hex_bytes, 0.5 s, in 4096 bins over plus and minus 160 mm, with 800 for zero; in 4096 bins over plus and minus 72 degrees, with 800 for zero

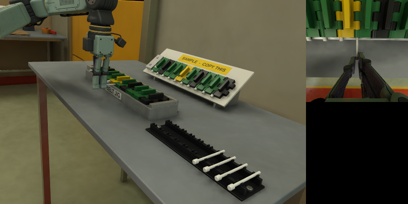R -149 217 735, 0 100 0, 59 0 -80, 7. Base. Camera 269, 4 34 94, 99 -11 0

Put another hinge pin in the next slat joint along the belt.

95D7FD7FD800800800FFF800800800
